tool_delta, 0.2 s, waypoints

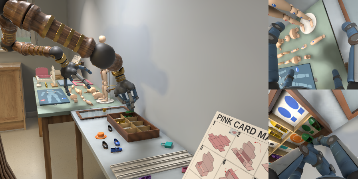R -17 422 1447, 33 94 -4, 87 -29 40, 0, tips 0 34 114, 11 0 175, -1 -9 139, -11 0 176. L -385 320 1734, 38 78 49, 70 10 -70, 195, tips 0 110 179, 110 0 179, 0 -110 179, -110 0 179. Base. Camera 500, 0 21 98, 100 0 0

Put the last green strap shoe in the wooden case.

R502500502500501500500t500500505i485500490m500492488r515500490 L500501500500500501500 B500500500
